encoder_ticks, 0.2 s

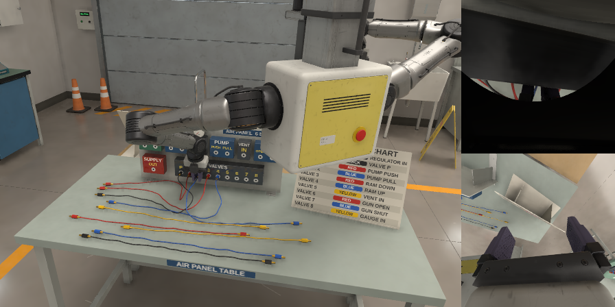R joints 8 114 8 127 119 -88 37, 325 -402 525, 0 0 -100, 0 -100 0, 94. L joints 68 41 -105 95 62 -53 29, 505 204 81, 16 -11 -98, -58 -82 0, 15. Torso joints 524. Base. Camera -765 652 828, 82 -39 -43, -42 -91 3
2141,3347,2142,3492,3403,1042,2465,94,2817,2516,854,3125,2759,1446,2380,15,524,0,0,2048

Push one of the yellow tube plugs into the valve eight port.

2138,3348,2144,3490,3403,1043,2463,94,2819,2513,857,3122,2758,1447,2381,26,524,0,0,2048
